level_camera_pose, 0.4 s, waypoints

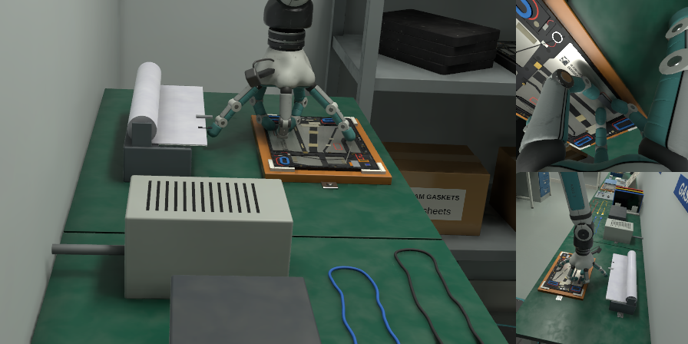R 66 470 1363, 0 100 0, -7 0 100, 28, tips 0 -20 131, 112 -36 129, 14 17 132, -15 18 132, -112 -36 129. Base. Camera 488, 2 37 93, 100 -6 0
R516618591500600500493500600028t500500500i500500500m500500500r500500500l500500500 B500500500

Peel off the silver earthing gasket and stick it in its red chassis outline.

R517606590500600500476500597029t500498501m500501500r500499500
